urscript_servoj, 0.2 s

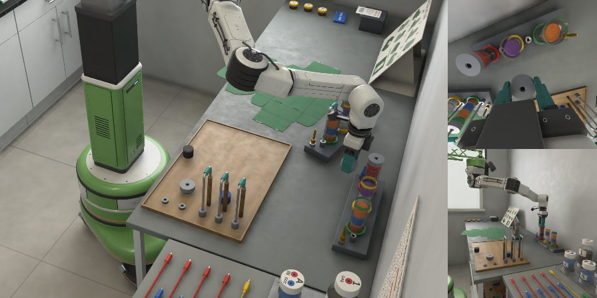R joints 62 85 -104 97 84 -77 45, 852 -195 1000, -1 0 -100, -13 -99 0, 48. Torso joints 541. Base. Camera 935 -1534 2121, -26 71 -65, 92 39 6
servoj([1.0747, 1.4871, -1.8114, 1.7009, 1.4586, -1.3504, 0.7825])
rq_move(125)
set_torso([0.541])
set_base([0.000, 0.000, 0.0000])

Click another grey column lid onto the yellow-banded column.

servoj([0.9533, 1.4851, -1.7731, 1.5011, 1.5026, -1.3700, 0.7670])
rq_move(175)
set_torso([0.543])
